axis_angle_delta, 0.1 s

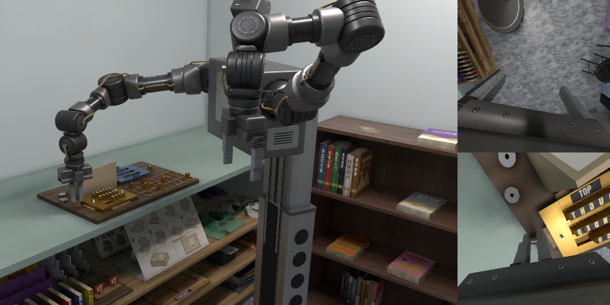R 578 -323 57, 0 0 -100, -99 -14 0, 14. L 383 504 420, 0 0 -100, 0 100 0, 110. Base. Camera 888 1362 762, -46 -84 -30, -88 47 4

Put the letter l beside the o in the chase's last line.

right position: -1.3 0.3 2.5; rotation: 0.00 0.00 1.00 14.5; gripper: 0.0
left position: -0.1 0.0 0.0
